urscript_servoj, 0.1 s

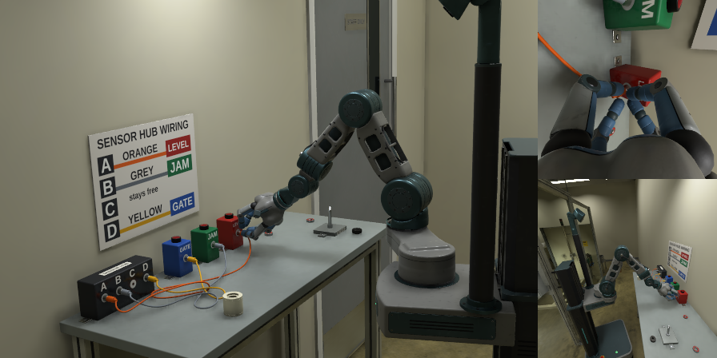R joints 71 -54 22 127 1 -22 46, 613 -308 72, 77 -24 -59, 19 -80 57, 14, tips 0 -21 154, 11 0 151, 0 13 151, -20 0 155. Torso joints 571. Base. Camera 35 1632 683, 24 -94 -22, -97 -24 -4
servoj([1.2313, -0.9499, 0.3777, 2.2182, 0.0235, -0.3915, 0.8058])
rq_move(232)
set_thumb([0.000, -0.021, 0.154])
set_index([0.011, 0.000, 0.151])
set_middle([0.000, 0.013, 0.151])
set_ring([-0.020, 0.000, 0.155])
set_torso([0.571])
set_base([0.000, 0.000, 0.0000])

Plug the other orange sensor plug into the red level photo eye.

servoj([1.2381, -0.9609, 0.2762, 2.2542, 0.0248, -0.2983, 0.8085])
rq_move(230)
set_thumb([0.000, -0.020, 0.154])
set_index([0.016, 0.000, 0.152])
set_middle([0.000, 0.016, 0.152])
set_ring([-0.021, 0.000, 0.155])
set_base([0.000, 0.000, 0.0001])
